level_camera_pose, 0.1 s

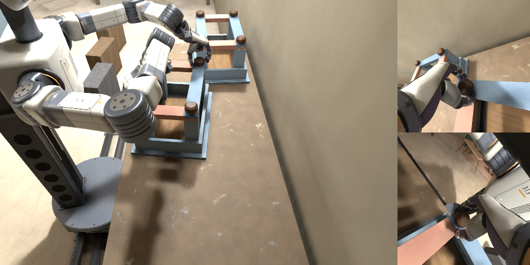R -209 603 703, 0 100 0, -90 0 -44, 53, tips 15 13 124, 24 81 125, 6 81 125, -10 40 66, -22 39 60. L -3 603 974, 0 100 0, -88 0 -47, 53, tips 15 -13 124, 23 -81 125, 6 -80 125, -10 -40 66, -21 -39 59. Camera 821, -1 73 68, 100 1 0
R448651426500600500410500456053t500500500i500500500m500500500r500500500l500500500 L499651493500600500412500453053t500500500i500500500m500500500r500500500l500500500

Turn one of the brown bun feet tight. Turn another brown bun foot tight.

R448651426500600500410500456035t500512500i500488500m500488500 L499651493500600500411500454035t500488500i500512500m500512500l501500500
